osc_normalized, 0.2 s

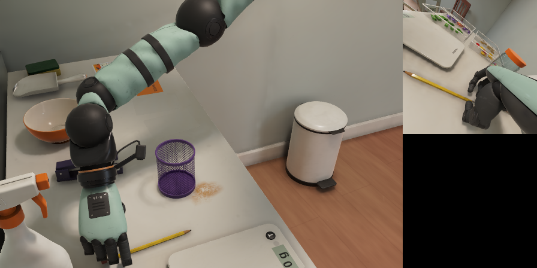R 322 -531 832, 0 0 -100, 100 -7 0, 9, tips 15 30 109, 22 64 110, 5 44 74, -11 40 66, -27 37 59. Base. Camera 785 -536 1430, -76 26 -60, 33 94 0

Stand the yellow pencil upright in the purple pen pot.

[0.002, 0.004, -0.054, 0.000, 0.000, 0.000, 0.82, 0.000, 0.013, 0.000, 0.001, -0.007, 0.000, 0.000, 0.000, 0.000, 0.000, 0.000, 0.000, 0.000, 0.000, 0.000, 0.000, 0.000, 0.000]
